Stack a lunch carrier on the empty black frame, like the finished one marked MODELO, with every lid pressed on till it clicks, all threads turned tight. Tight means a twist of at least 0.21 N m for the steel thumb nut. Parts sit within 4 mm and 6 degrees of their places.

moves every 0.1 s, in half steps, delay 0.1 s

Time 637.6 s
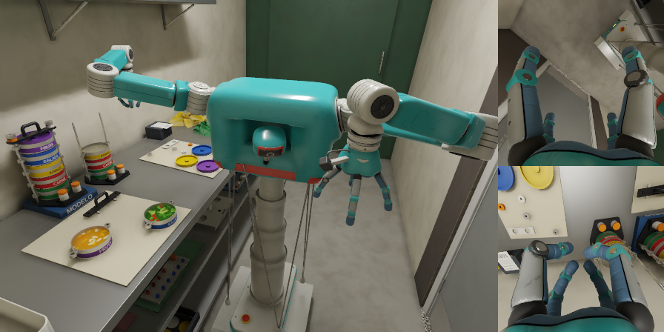C528 R376594560500600500404500473021t500478621i513500619m500513619r487500619e378552489 L555591373501600501405500532126t500573623i573500623m500427623r427500623e621561391

R605498534502510499500i510500504r490500504
R606498536500508500500m500512505
R606500536499508498500t500497501
R601508534499510498500
R589520529500510500500
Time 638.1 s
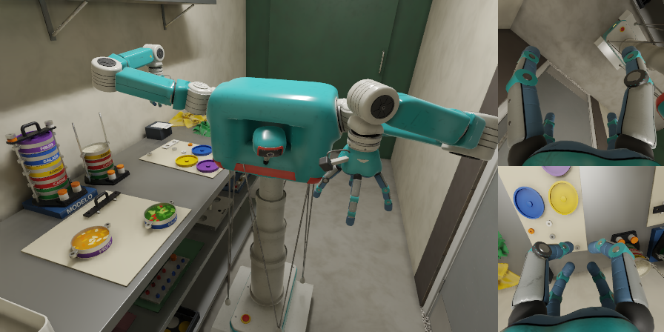C528 R404595569500600500402500481033t500477623i523500623m500523623r477500623e378549504 L555591373501600501405500532126t500573623i573500623m500427623r427500623e621561391

R571536523500508500500
R553556518
R534578511
R516596506
R505604503
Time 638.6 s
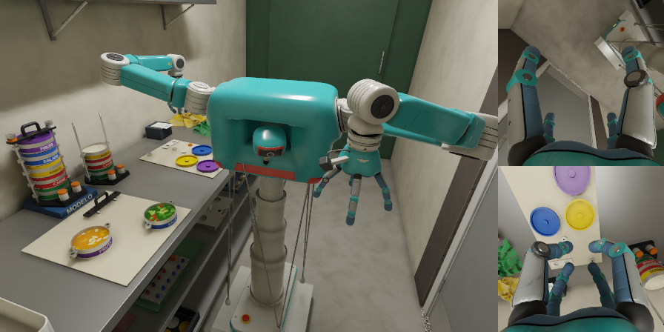C528 R420610573500600499401500485034t500476623i523500623m500523623r476500623e379548515 L555591373501600501405500532126t500573623i573500623m500427623r427500623e621561391

R502608501
R501608502502500499500
R500608500
R500604500
R500596500
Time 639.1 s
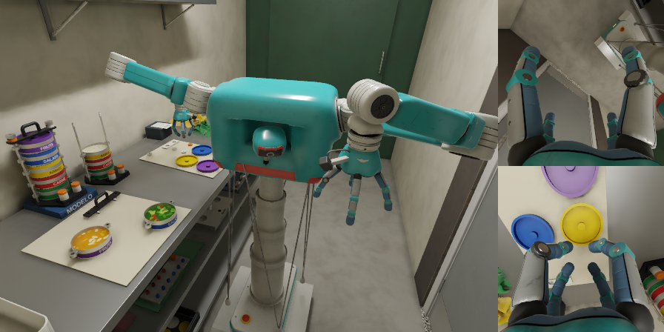C528 R420640573500600500401500485034t500476623i523500623m500523623r476500623e381549527 L555591373501600501405500532126t500573623i573500623m500427623r427500623e621561391

R498576501
R500552500
R501528502
R500510500
hold
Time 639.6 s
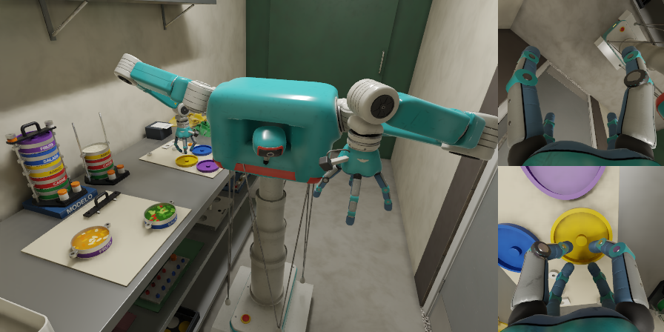C528 R420656573500600500401500485034t500476623i523500623m500523623r476500623e384553536 L555591373501600501405500532126t500573623i573500623m500427623r427500623e621561391

hold
R501514502
R500530500
R499542498
R500548500
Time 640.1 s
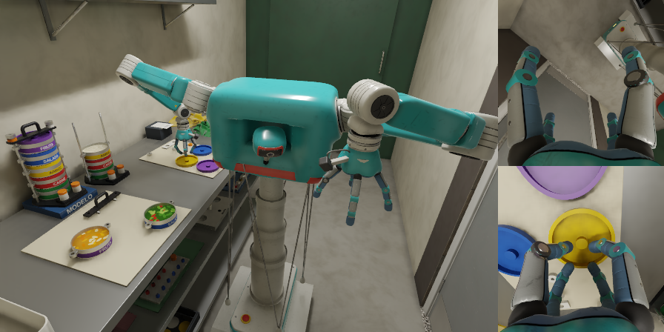C528 R420661573500600500401500485034t500476623i523500623m500523623r476500623e385555540 L555591373501600501405500532126t500573623i573500623m500427623r427500623e621561391

R500542500
R500530500
R500514500
hold
Rt500504500i496500500m500496500r504500500
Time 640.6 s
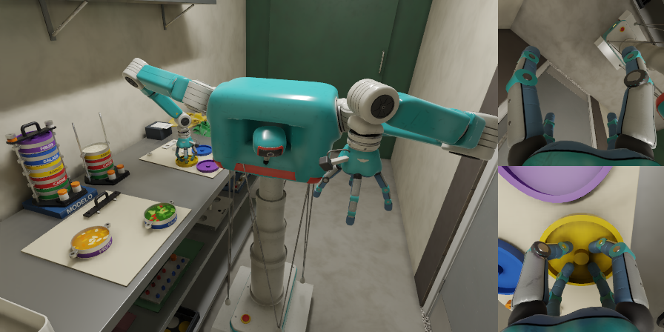C528 R420669573500600500401500485034t500476623i523500623m500523623r476500623e387558544 L555591373501600501405500532126t500573623i573500623m500427623r427500623e621561391

Rt500512500i488500500m500488500r512500500
hold
Rt500506497i490500496m500490496r510500496
Rt500517489i474500483m500474483r526500483
Rt500528478i464500467m500462466r538500466
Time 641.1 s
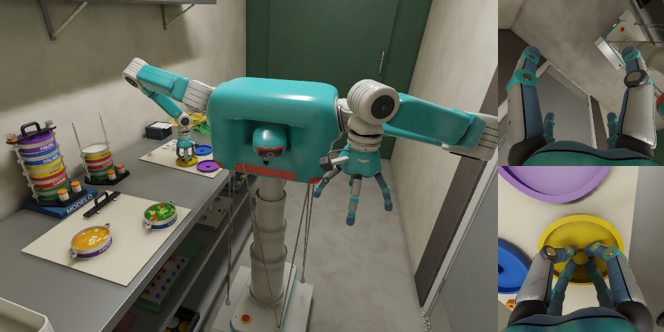C528 R420670573500600500401500485016t500485622i515500622m500515622r485500622e387558544 L555591373501600501405500532126t500573623i573500623m500427623r427500623e621561391

Rt500530476i462500464m500461463r540500462
Rt500529477i463500465m500462464r539500464
Rt500528478i463500466
hold
Rm500462465
R501494502
R501480502
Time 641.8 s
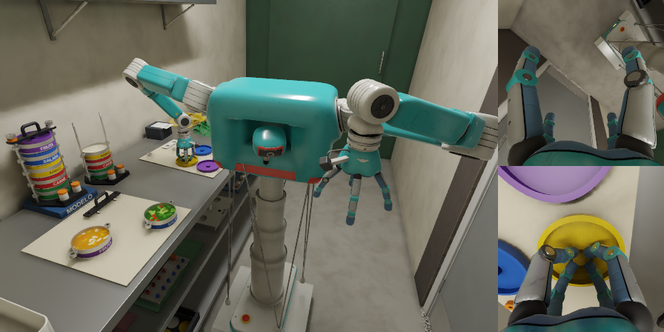C528 R420670573500600500401500485014t500486621i514500621m500514622r486500622e387558544 L555591373501600501405500532126t500573623i573500623m500427623r427500623e621561391

R500460500
R495436497
R486416496
R468410490500496500500
R454410486500492500500e474476403
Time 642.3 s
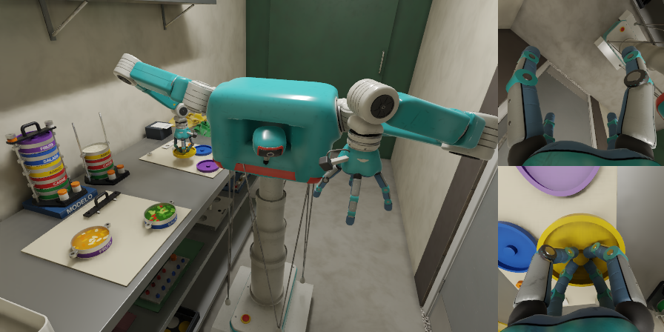C528 R415650572500600500402500483014t500486621i514500621m500514622r486500622e382550530 L555591373501600500405500532126t500573623i573500623m500427623r427500623e621561391

R443412483498490501500
R438416480498488501500
R434416479500488500500
R434416481500490500500
R434418481500490500500
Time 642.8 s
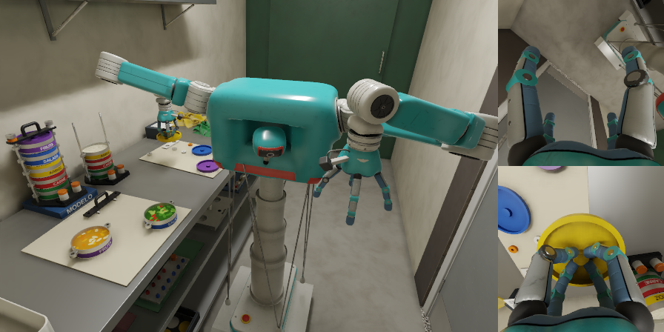C528 R400629567500600500403501474014t500486621i514500621m500514622r486500622e379546504 L555591373501600500405500532126t500573623i573500623m500427623r427500623e621561391

R436418481500490500500
R436416481498490501500
R434418481498488501500
R434418481500488500500
R432420480500490500500
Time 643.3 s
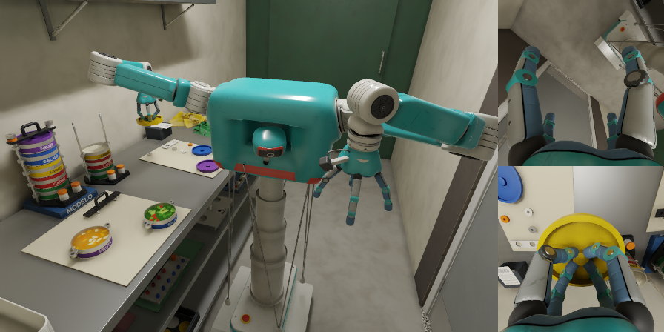C528 R380605561501600501407501464014t500486621i514500621m500514622r486500622e381544489 L555591373501600501405500532126t500573623i573500623m500427623r427500623e620561391

R425428478498490501500
R419438477498490501500e502500487
R412454475
R405470473501498502500
R402484470
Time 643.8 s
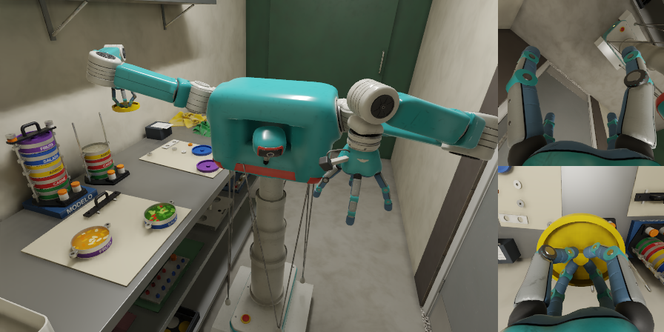C528 R356592554501600500409501459014t500486621i514500621m500514622r486500622e382543486 L555591373501600501405500532126t500573623i573500623m500427623r427500623e621561391

R399492468i463499467m499462465r538499464
R400496470
R402498472
R414502475
R429508479
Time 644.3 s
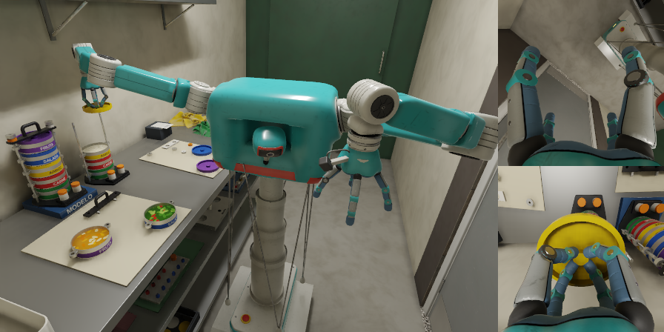C528 R330592546501600501409501459014t500486621i514500621m500514622r486500622e380546493 L555591373501600501405500532126t500573623i573500623m500427623r427500623e621561391

R450520485
R469538492
R485562498i463499467m499462465r538499464
R496580499i463499467m499462465r538499464
R500594500i463499467m499462465r538499464
